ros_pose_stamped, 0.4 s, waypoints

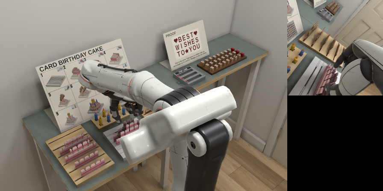R 552 -109 130, -3 1 -100, -4 -100 -1, 34, tips 21 28 176, 21 105 178, 9 61 101, -14 58 89, -31 56 80. Base. Camera -234 387 973, 63 -46 -62, -59 -81 0
pose: {position: {x: 0.5520, y: -0.1088, z: 0.1300}, orientation: {x: -1.000, y: 0.020, z: 0.016, w: 0.004}}
gripper: {position: 0.0341}
thumb: {thumb_x: 0.0210, thumb_y: 0.0277, thumb_z: 0.1764}
index: {index_x: 0.0215, index_y: 0.1053, index_z: 0.1778}
middle: {middle_x: 0.0092, middle_y: 0.0609, middle_z: 0.1014}
ring: {ring_x: -0.0139, ring_y: 0.0575, ring_z: 0.0886}
little: {little_x: -0.0306, little_y: 0.0560, little_z: 0.0797}
base: {forward: 0.0000, left: 0.0000, turn_left: 0.000}

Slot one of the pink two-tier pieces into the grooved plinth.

pose: {position: {x: 0.5711, y: -0.0416, z: 0.1532}, orientation: {x: -1.000, y: 0.020, z: 0.013, w: 0.002}}
gripper: {position: 0.0643}
thumb: {thumb_x: 0.0210, thumb_y: 0.0077, thumb_z: 0.1765}
index: {index_x: 0.0215, index_y: 0.1247, index_z: 0.1778}
middle: {middle_x: 0.0092, middle_y: 0.0619, middle_z: 0.1054}
ring: {ring_x: -0.0139, ring_y: 0.0579, ring_z: 0.0931}
little: {little_x: -0.0306, little_y: 0.0560, little_z: 0.0817}
base: {forward: 0.0000, left: 0.0004, turn_left: 0.000}
